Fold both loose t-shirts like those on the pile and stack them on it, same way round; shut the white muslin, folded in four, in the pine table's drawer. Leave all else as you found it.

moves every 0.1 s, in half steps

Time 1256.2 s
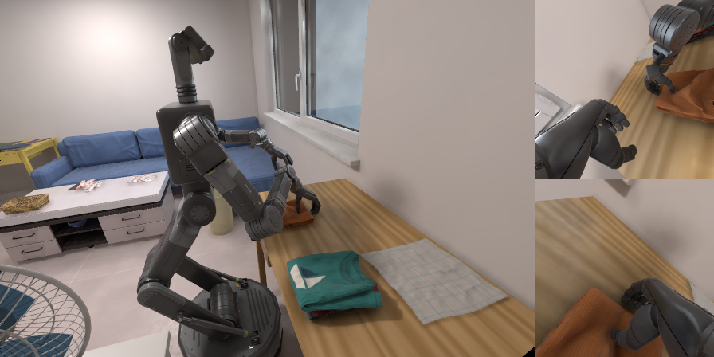C523 R531648493495600498598505521050t515514625i521579625m504579625r487580622l472582609e487609413 L508616542516598492411518543033t515477624i521429625m504429625r488429622l472427609e412575595

hold
hold
hold
Rt501500500
hold
Rt501500499
hold
hold
hold
Rt500501500
hold
hold
hold
hold
Rt500500501
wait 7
Rt501500499
hold
hold
hold
hold
hold
R498500498t500504501i500496500m500496500r500496500l500496500
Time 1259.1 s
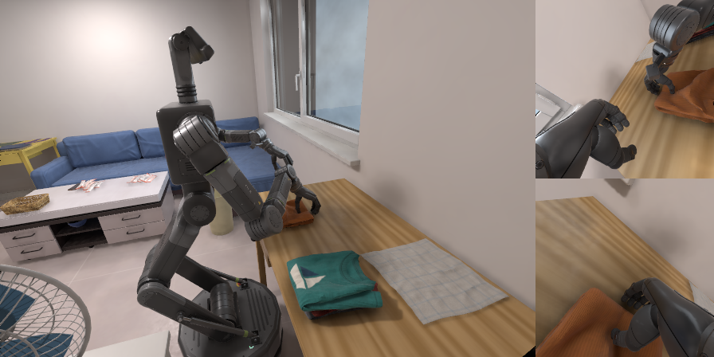C523 R531648493495600498598505521050t515514624i521579625m504579625r487580622l472582609e487609413 L508616542516598492411518543033t515477624i521429625m504429625r488429622l472427609e412575595

R498502498t500505501i500495500m500495500r500495500l500495500
R496502499i500495500m500495500r500495500l500495500
R495502497t500505500i500495500m500495500r500495500l500495500
R495504497t500505500i500495500m500495500r500495500l500495500
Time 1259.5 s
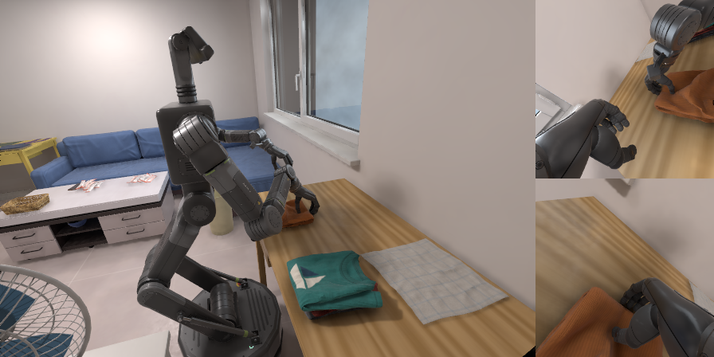C523 R530648493495600499598505521041t514518625i521573625m504574625r487574622l472576609e487609413 L508616542516598492411518543033t515477624i521429625m504429625r488429622l472427609e412575595

R495504497t501505500i500495500m500495500r500495500l500495500
R495504497t501505500i500495500m500494500r500495500l500495500
R495504497t501506500i500495500m500494500r500495500l500495500
R495504497t501506500i500495500m500494500r500495500l500495500
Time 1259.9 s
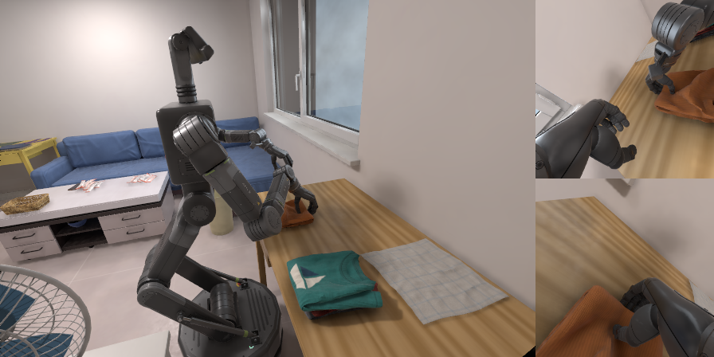C523 R529648493495600499598505521030t514522625i521567625m504567626r487568622l472569609e486609412 L508616542516598492411518543033t515477624i521429625m504429625r488429622l472427609e412575595

R495504497t501506500i500495500m500494500r500495500l500495500
R495506497t501507500i500495500m500494500r500495500l500495500
R495506497t501507500i500495500m500494500r500495500l500495500
R495506497t501508499i500495500m500494499r500495500l500495500
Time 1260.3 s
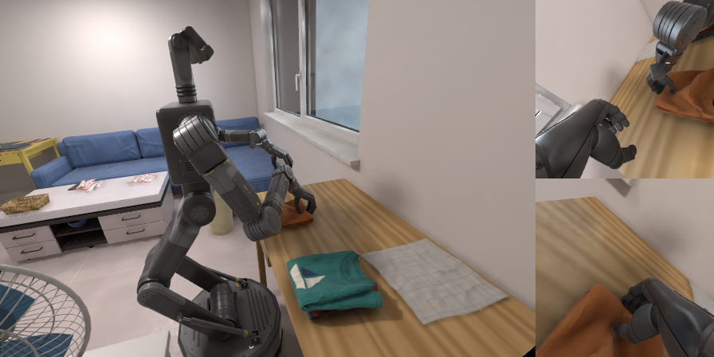C523 R528648493495600499598505521020t514526625i521561625m504560626r487562622l472563609e486610412 L508616542516598492411518543033t515477624i521429625m504429625r488429622l472427609e412575595

R495506497t501509499i500495500m500494499r500495500l500495500
R495508497t501504499i500494500m500494500r500494500l501495500
R495508497i500494500m500495500r500494500l501495500
R495506495i500494500m500494500r500494500l500495500
